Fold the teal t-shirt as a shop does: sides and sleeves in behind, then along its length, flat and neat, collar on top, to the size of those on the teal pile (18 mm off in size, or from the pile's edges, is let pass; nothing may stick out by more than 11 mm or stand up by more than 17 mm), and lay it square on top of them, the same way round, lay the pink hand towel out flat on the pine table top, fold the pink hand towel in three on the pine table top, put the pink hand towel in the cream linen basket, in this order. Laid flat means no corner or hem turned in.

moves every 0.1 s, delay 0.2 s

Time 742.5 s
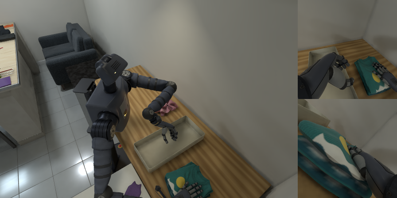C544 R559774327540589521579455542030t556603575i527643597m504654601r483645597l460623585e445730315 L536717388520576439409491459040t515480624i521426625m504425625r487426622l472423609e541685477

hold
R499505500t500499500
R499506501t499500500m500500501
R499506501
R499506501i499500500
R499507501r500500501
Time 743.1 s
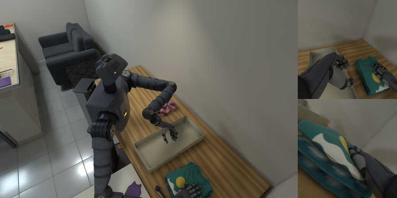C544 R559774327540589521579455542030t555604574i527643597m505654601r483645597l460623585e445731316 L536717388520576438409491459040t515480624i521426625m504425625r487426622l472423609e541685477

Rt501499501m499500500
R499508501
Rt502499501r499500499
hold
R499508500r499501498
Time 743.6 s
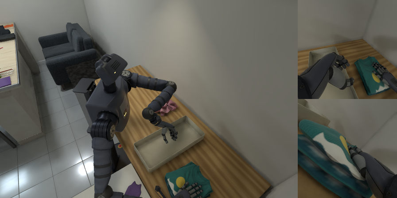C544 R559774327540589521579455542030t555604574i527644596m504655601r483646597l460623585e445731316 L536717388520576438409491459040t515480624i521426625m504425625r487426622l472423609e541685477

R499509500499500502500i500499501m500499500r500501498
hold
Rm500497502r500501497
hold
Rr499501497
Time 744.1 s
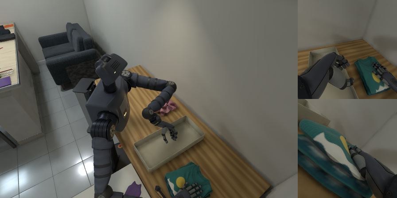C544 R559774327540589521579455542030t556604574i527644596m504654601r482645598l460623585e445731316 L536717388520576438409491459040t515480624i521426625m504425625r487426622l472423609e541685477

Rr499501496
Rr499502495l499500500
Ri500499502m501498503r499503494
Rr500501497
R499508500r501498503
R499504501r501498504
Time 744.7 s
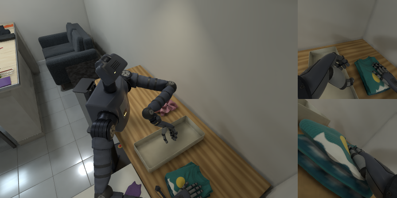C544 R559774327540589521579455542030t556604574i527644596m504654601r482647593l460623585e445731316 L536717388520576438409491459040t515480624i521426625m504425625r487426622l472423609e541685477

R499499501t501498502i500499501r501498504l500499501
R499490500499499502500r500498503
R499480500t501499501r500499502
R500472500498500503500i500500499m500500501
R500468499497500506500t500501499m500501499
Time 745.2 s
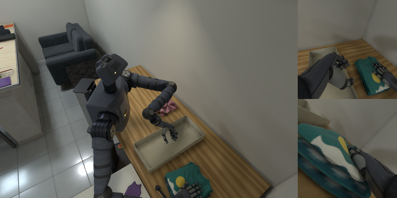C544 R558772327538590521580456542030t556603575i527643598m505652603r482645596l460622585e445729314 L536717388520576439409491459040t515480624i521426625m504425625r487426622l472423609e541685477

R500465496496501508500t499501499i500501499m500501498
R501466494496502509500t499501499
R502468493495502509500m500499500
R503470492495502510500m500499500
R505473491495501511500m500504495
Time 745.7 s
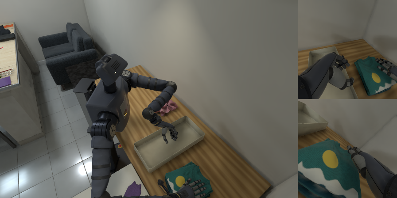C544 R558755325528595515585469543029t556604575i527644597m505650606r482645597l460622585e447716305 L536717388520576439409491459040t515480624i521426625m504425625r487426622l472423609e541685477

R508476489495501511500
R509479487495502511500
R508482486496502510500
R507486488496501508500m500499500
R505490491497500506500m500503496
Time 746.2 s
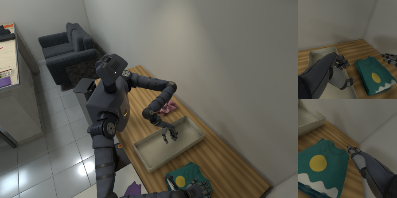C544 R561741319508600504590491542028t556604575i527644597m505650606r482645597l460622585e458708302 L536717388520576439409491459040t515480624i521426625m504425625r487426622l472423609e541685477

R503494495
hold
R500500500499500500500
hold
hold
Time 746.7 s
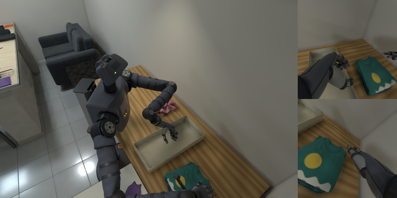C544 R563736315499600500591501542028t556604575i527644597m505650606r482645597l460622585e466706303 L536717388520576439409491459040t515480624i521426625m504425625r487426622l472423609e541685477

R500503500e499502499 L500503500e500503500
R500510500e499509499 L500511500e500511500
R500518500e500518500 L500518500e500518500
R500523500e500522500 L500522500e500522500
R500523500e500522500 L500522500e500522500
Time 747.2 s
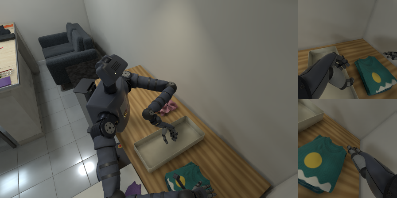C544 R563738315499600499591501542028t556604575i527644597m505650606r482645597l460622585e466707303 L536719388520576439409491459040t515480624i521426625m504425625r487426622l472423609e541687477

R500518500e500519500 L500518500e500519500
R500510500e500512500 L500510501e500512500
hold
hold
hold
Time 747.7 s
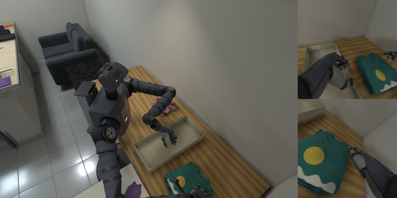C544 R563749315499600500591501542028t556604575i527644597m505650606r482645597l460622585e466718303 L536729388520576439409491459040t515480624i521426625m504425625r487426622l472423609e541698477

hold
hold
R500498500503501501500
R501497500506502501500
R502496500509502501500
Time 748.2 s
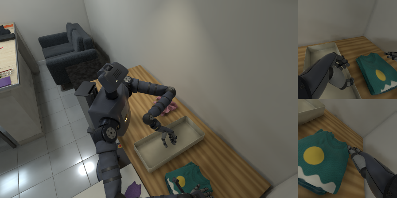C544 R563749315498600500591501542028t556604575i527644597m505650606r482645597l460622585e466718303 L536729388520576439409491459040t515480624i521426625m504425625r487426622l472423609e541698477

R503495500512502502500
R503494500514502503500
R503494500515503503500
R503494500515503503500
R503494500515503503500
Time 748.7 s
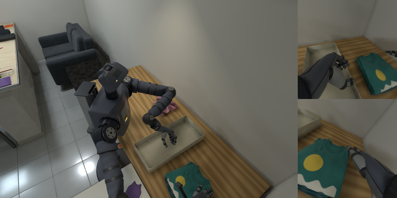C544 R564746315495597522593497538028t556604575i527644597m505650606r482645597l460622585e469718304 L536729388520576439409491459040t515480624i521426625m504425625r487426622l472423609e541698477

R503495500516503503500
R504495500516503503500
R504496500515503504500
R503497501515503504500
R503497501515503503500
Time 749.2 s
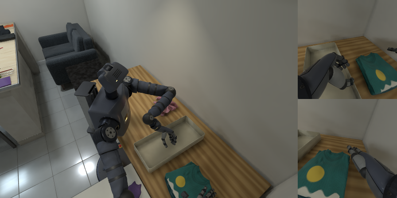C544 R566743316491586550595492530028t556604575i527644597m505650606r482645597l460622585e474720307 L536729388520576439409491459040t515480624i521426625m504425625r487426622l472423609e541698477

R503497501516503503500
R503498501516503503500
R503498501515504503500
R503498502515503503500
R504498503515503503500
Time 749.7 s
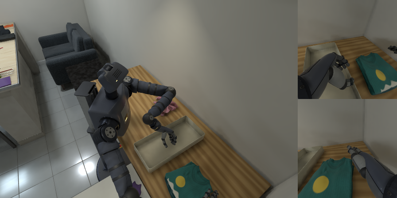C544 R567740318490567574597490522028t556604575i527644597m505650606r482645597l460622585e480721310 L536729388520576439409491459040t515480624i521426625m504425625r487426622l472423609e541698477

R504499504515503503500 L500500500
R503499504516503503500
R503499504516503503500
R503500504515503504500
R503500505515503504500
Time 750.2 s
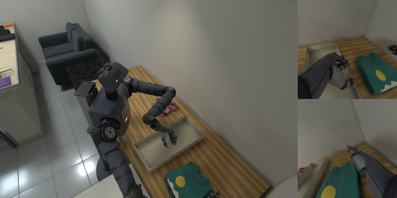C544 R569738320492541591599491513028t556604575i527644597m505650606r482645597l460622585e483723314 L536729388520576439409491459040t515480624i521426625m504425625r487426622l472423609e541698477

R502500505516503503500
R501500505516503503500
R501501505515503503500
R500502505514503503500
R499505505511502502500
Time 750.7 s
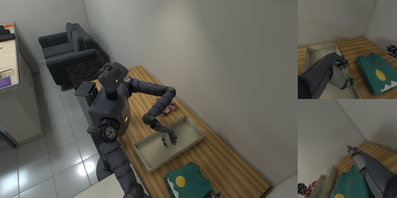C544 R571737323495512599600495505028t556604575i527644597m505650606r482645597l460622585e485728318 L536729388520576439409491459040t515480624i521426625m504425625r487426622l472423609e541698477

R498514505506501501500
R498522505
R498522504
R498517504500500500500
R499509503
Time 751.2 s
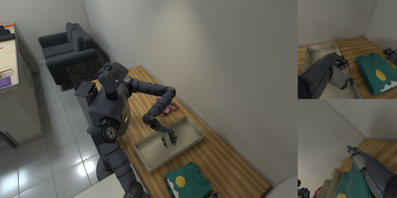C544 R570744326498498600600497502028t556604575i527644597m505650606r482645597l460622585e484733321 L536729388520576439409491459040t515480624i521426625m504425625r487426622l472423609e541698477

R500503501
R500500500
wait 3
R499500499
hold
hold
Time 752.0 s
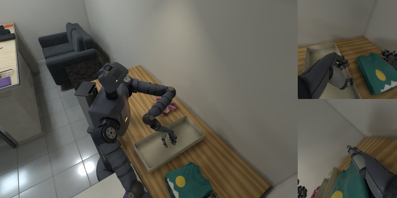C544 R570748326498498600600497502028t556604575i527644597m505650606r482645597l460622585e485734323 L536729388520576439409491459040t515480624i521426625m504425625r487426622l472423609e541698477

hold
R500500501501500499500
R499501502
R498502504501500498500
R498502505501500497500
R498501506501500497500
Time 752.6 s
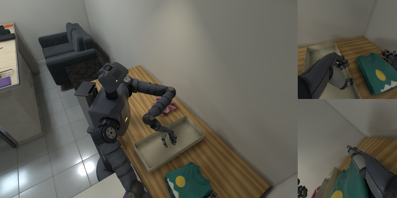C544 R570748326498497600600496502028t556604575i527644597m505650606r482645597l460622585e485734323 L536729388520576439409491459040t515480624i521426625m504425625r487426622l472423609e541698477

R497501507501500498500
R497501507e490507499
R497500507e489506498
R497500506
R497499506
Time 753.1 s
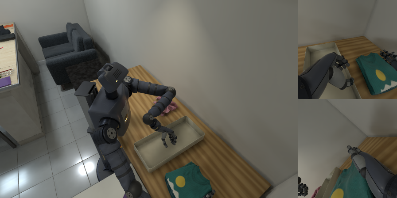C544 R568749330498496600600492502028t556604575i527644597m505650606r482645597l460622585e481738324 L536729388520576439409491459040t515480624i521426625m504425625r487426622l472423609e541698477

R497499506
R497500506
R498500505l501500500
hold
R499500502
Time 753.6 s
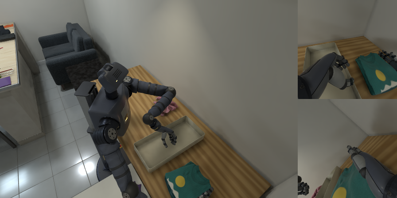C544 R567749333498496600600492502028t556604575i527644597m505650606r482645597l460623585e477741324 L536729388520576439409491459040t515480624i521426625m504425625r487426622l472423609e541698477

hold
hold
Rl499499502
Li500499501
Lt515495501i500488501m500496502r500499500
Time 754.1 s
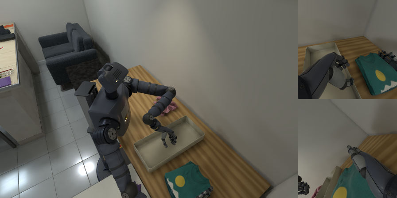C544 R566749334498496600600492502028t556604575i527644597m505650606r482645597l461623584e476742324 L536729388520576439409491459040t515480624i521426625m504425625r487426622l472423609e541698477

Rl500497503 Lt540474493i502466496m500476504r499488501l499496500
Rl500496504 Lt551452477i504444481m500450497r498470500l495484497
Rl500497503 Lt536438461i505448474m501436482r496443485l491472491
Rl499500499 Lt501437454m501447473r497448480l490465482
Lt486459470i502486487r498469483l493471481
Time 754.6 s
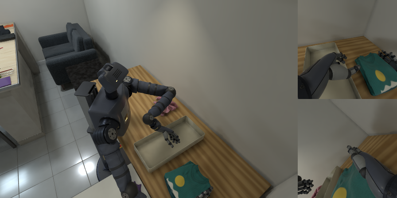C544 R566749334498496600600492502028t556604575i527644597m505650606r482645597l461621587e476742324 L536729388520576439409491459049t564448612i524380616m504388627r486404623l469413608e541698477

Rl499502498 Lt489483488m500493493r499489491l498488491
Rm500499500 Lt496501502i497508509m500509508r499496496l500496496
Rm500503496 Lt498515510i491538526m499548523r500520512l500508506
Lt488528513i491571529m500591504r504572512l505541514
Lt474538508i495578515m502592464r507595478l513573495
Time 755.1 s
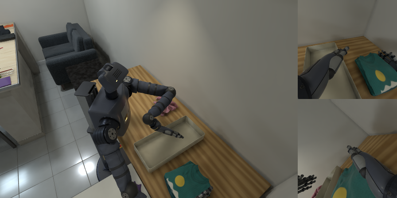C544 R566749334498496600600492502027t556604575i527644597m505648608r482645597l460623585e476742324 L536729388520576439409491459027t560401577i525363604m504355610r483360603l462382590e541698477

Lt463542494i499554502m502556453r506572451l514568466
Lt470541493i501528496r503528457l504537457
Lt473540492i500514497r501504482l505508473
Lt473542489i500511497m501502496r501501493
Lt475541490i499509498m500501498r500500495l502500497
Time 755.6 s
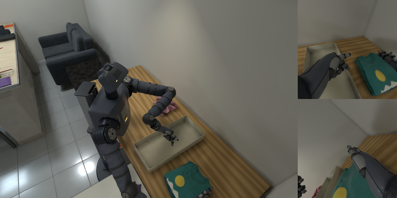C544 R566749334498496600600493502028t556604575i527644597m505650607r482645597l460623585e476742324 L536729388520576439409491459000t551413591i516440628m506456580r490460572l475462564e541698477

L500500500501502499500t473542490i499508498m500501498l501500499
R500500499 L502500499503504497500t485545484i498505498m500499497
R501500498 L503500499504507496500t489533495i498502499
R501500498 L504499498505509495500t495511498
R501500498 L505500498506510494500t496505499i497498500
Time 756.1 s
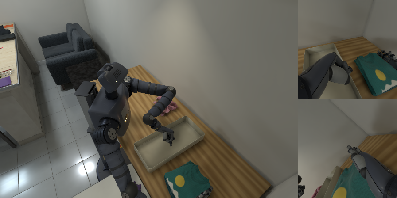C544 R566749333498496600600493502028t556604575i527644597m505650607r482645597l460623585e476742324 L537729388520578440407495463000t531448582i517453624m506457575r490460566l478462560e541697477

R501500498 L506500498506511493500t499503499
R502500498 L506500498506512492500e502485508
R502499498 L506501498507512492500e501485505
R501499498 L507500497507511493500
R501500498 L507500496507511493500
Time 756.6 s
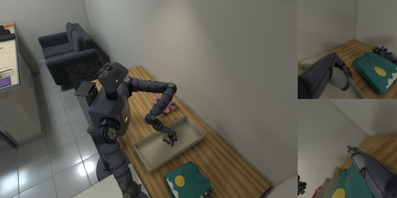C544 R567749332498496600600492502028t556604575i527644597m505650607r482645597l460623585e478740324 L540730387518582446402511484000t526457580i517453624m506456574r490460566l478461560e542691480

R501500498 L507501497507512493500i497497500
R501500498 L508501497506512493500
R501500498 L508502498506512493500
L508502497507512493500i497498500
R501500499 L508502496507511493500e500488504
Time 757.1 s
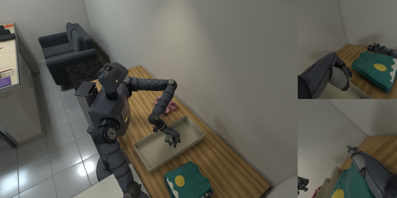C544 R568749331498496600600493502028t556604575i527644597m505650607r482645597l460623585e480739324 L544731385518586453403524508000t526457580i517454624m506456574r490460566l478461560e542686483

R501500498 L508503497506511493500e500489505
L509503497506512493500e499491504
R501499500 L509503497507512493500
R501499499 L509503497507512493500
L509503496506512493500
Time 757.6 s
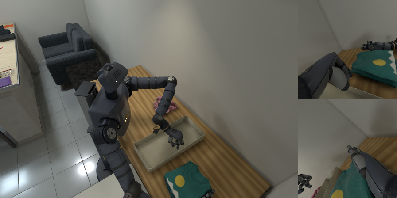C544 R568749330498496600600493502028t556604575i527644597m505650607r482645597l460623585e481738324 L549733384520590461412534533000t526457581i518455624m506456574r490460566l478461560e542681486

R500500499 L509504497506511492500
L509504497506511492500
L510504496507512493500e499490500
R500500500 L509505496507511494500e499490498
L509507497505508495500e500498499
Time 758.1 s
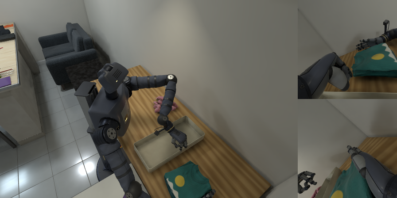C544 R569748330498496600600492502028t556604575i527644597m505650607r482645597l460623585e482738323 L554735382525591467428540556000t526457581i518455624m506456574r490460566l478461560e541677487

R501499500 L510511497502505497500e500504497
R502498501 L511518496501503498500
R502497501 L512525496
R502497500 L512528497
R502497501 L511527497e501520494
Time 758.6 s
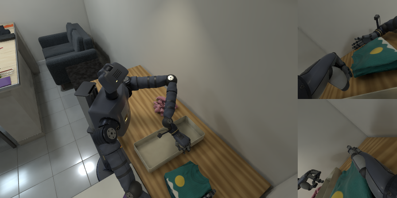C544 R569748330498496600600493502028t556604575i527644597m505650607r482645597l460623585e482738323 L560742380528591471438540567000t526457581i518455624m506456574r490460566l478461560e541677486

R502497502 L508521498
R501498501 L505515498
L502507499
L501502500
hold
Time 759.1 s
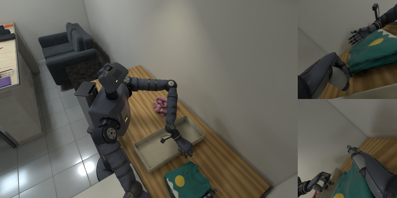C544 R570747330498496600600493502028t556604575i527644597m505650607r482645597l460623585e483737324 L565754378528591471438540567000t526457581i518455624m506456574r490460566l478461560e542687483

hold
hold
hold
L499499500
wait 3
L500500499500498501500
L500501499501496501500
R500500501 L500501499501495501500
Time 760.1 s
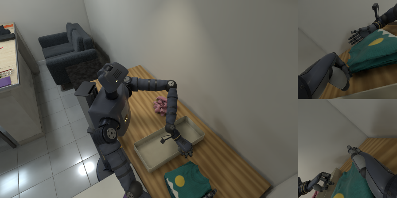C544 R570747330498496600600493502028t556604575i527644597m505650607r482645597l460623585e483737324 L565753378528591471437540567000t526457581i518455624m506456574r490460566l478461560e542688483

L500501498501493502500
R499499501 L500502498502492503500
R499499501 L501502498502491503500
R499500502 L501502498502491502500e499496485
L500503498503491503500
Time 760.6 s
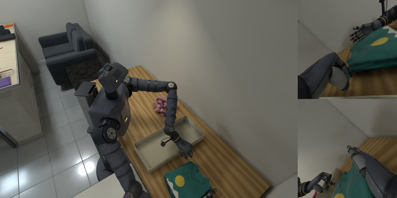C544 R570747330498496600600492502028t556604575i527644597m505650607r482645597l460623585e482738324 L565754378527593477428536559000t526457581i518455624m506456574r490460566l478461560e542688479

R499500502 L501503498503490503500
L501504498502491502500
R499500501 L500504499501493502500
R499499502 L500504499501495501500
L500506499
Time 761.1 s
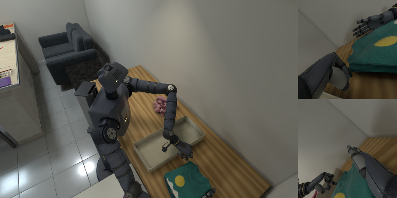C544 R570747331498496600600493502028t556604575i527644597m505650607r482645597l460623585e481738324 L566756377526595485417530547000t526457581i518455624m506456574r490460566l478461560e540688471

R499500501 L500508500
R499501501 L500508500
R500500502 L500508500
R499500502 L500509500
R499500502 L500508499
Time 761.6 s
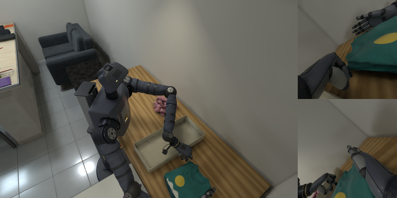C544 R569747332498496600600493502028t556604575i527644597m505650607r482645597l460623585e480739324 L566761376526596486415529545000t526457581i518455624m506456574r490460566l478461560e540691469

R499499502 L501506499
R499499503 L501504499e499509499
R498500504 L501502497e499510500
R498500506 L502501496e499509499
R498500505 L502500495e499508499
